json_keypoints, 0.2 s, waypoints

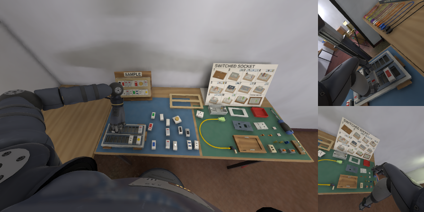R 360 -470 351, 0 0 -100, 97 -25 0, 96, tips 15 -12 123, 21 106 124, 4 106 125, -13 107 122, -28 104 102. L 348 310 81, 0 0 -100, 98 20 0, 41, tips 15 -19 124, 23 -74 126, 6 -75 125, -10 -42 58, -22 -42 52. Base. Camera 122 17 656, 59 14 -80, 23 -97 0
{"right": {"points": [359.5, -469.8, 471.3, 303.5, -455.6, 351.2, 416.0, -484.1, 351.4], "thumb": [15.0, -12.0, 123.1], "index": [21.1, 105.6, 124.2], "middle": [4.0, 106.3, 125.3], "ring": [-12.5, 106.7, 121.6], "little": [-28.1, 104.4, 102.2]}, "left": {"points": [348.1, 310.8, 201.2, 377.8, 316.3, 81.2, 318.4, 304.4, 81.2], "thumb": [14.9, -18.9, 124.2], "index": [23.4, -74.3, 125.6], "middle": [6.0, -74.6, 125.1], "ring": [-9.9, -41.9, 57.7], "little": [-21.9, -41.5, 52.2]}, "base": [0.0, 0.0, 0.000]}

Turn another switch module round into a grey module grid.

{"right": {"points": [359.2, -469.1, 471.8, 303.2, -455.5, 351.6, 415.9, -483.1, 352.0]}, "left": {"points": [348.2, 310.4, 199.1, 371.1, 315.0, 79.1, 325.3, 305.8, 79.1], "thumb": [15.2, -24.9, 123.2], "index": [23.8, -71.5, 124.8], "middle": [6.0, -71.1, 124.2], "ring": [-10.0, -40.4, 58.8], "little": [-21.3, -40.6, 52.7]}}
